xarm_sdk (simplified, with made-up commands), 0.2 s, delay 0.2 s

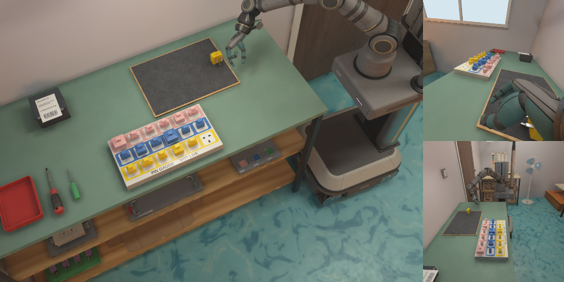R 555 -203 98, 1 62 -79, 100 -2 0, 16, tips 13 19 104, 13 60 106, 6 36 62. Base. Camera 1053 851 1415, -17 -49 -85, -93 37 -3
arm.set_servo_cartesian([555.4, -203.3, 98.3, -179.8, -38.0, 88.6])
arm.set_gripper_position(172)
arm.move_thumb(12.5, 19.2, 104.4)
arm.move_index(12.8, 59.7, 105.6)
arm.move_middle(5.5, 36.5, 62.2)
base.move(0.0, 0.0, 0.0)

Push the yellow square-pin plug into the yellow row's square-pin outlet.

arm.set_servo_cartesian([555.3, -203.3, 98.3, -179.8, -38.0, 88.5])
arm.move_thumb(12.6, 19.1, 104.5)
arm.move_index(12.8, 59.2, 105.5)
arm.move_middle(5.5, 36.4, 61.6)
base.move(1.9, -28.4, 3.4)
